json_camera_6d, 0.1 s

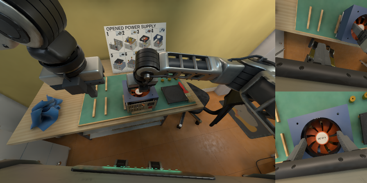R 7 -18 445, -8 27 96, 98 -15 13, 83. L -142 6 295, -4 49 87, 98 -15 13, 0. Base. Head 3 51. Camera 461, 0 -63 -78
{"right": {"position": [0.007, -0.018, 0.445], "rotation": [-0.178, -0.950, 0.255, 0.980, -0.150, 0.128], "gripper": 0.083}, "left": {"position": [-0.142, 0.006, 0.295], "rotation": [-0.194, -0.861, 0.471, 0.980, -0.152, 0.126], "gripper": 0.000}, "base": [0.000, 0.000, 0.000], "head": [0.046, 0.895]}

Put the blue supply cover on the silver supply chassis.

{"right": {"position": [0.007, -0.013, 0.452], "rotation": [-0.178, -0.951, 0.254, 0.981, -0.149, 0.127], "gripper": 0.086}, "left": {"position": [-0.142, 0.006, 0.295], "rotation": [-0.194, -0.861, 0.471, 0.980, -0.152, 0.126], "gripper": 0.000}, "base": [0.000, 0.000, 0.000], "head": [0.045, 0.895]}
